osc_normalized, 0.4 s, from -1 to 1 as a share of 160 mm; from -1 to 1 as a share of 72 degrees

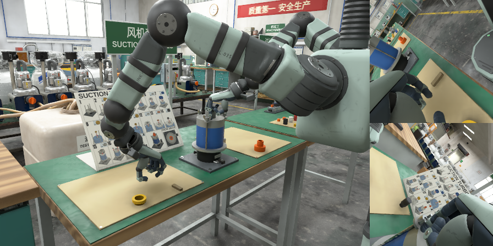R 462 42 185, 24 18 -95, 73 61 30, 0, tips 18 37 67, 14 41 104, 5 37 62, -8 34 56. L 414 349 58, 0 0 -100, 4 100 0, 15, tips 14 -20 90, 14 -59 92, 6 -37 63, -8 -34 55. Base. Camera -165 769 416, 70 -66 -26, -68 -73 1

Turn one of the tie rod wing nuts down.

[0.046, 0.125, 0.001, 0.000, 0.000, 0.000, 1.00, 0.000, 0.000, 0.000, -0.001, -0.012, -0.005, 0.000, 0.000, 0.000, 0.000, 0.000, 0.000, -0.003, 0.007, -0.001, 0.000, 0.000, 0.000, 0.61, 0.000, 0.000, 0.000, 0.000, 0.000, 0.000, 0.000, 0.000, 0.000, 0.000, 0.000, 0.000, -0.002, 0.000, 0.001]
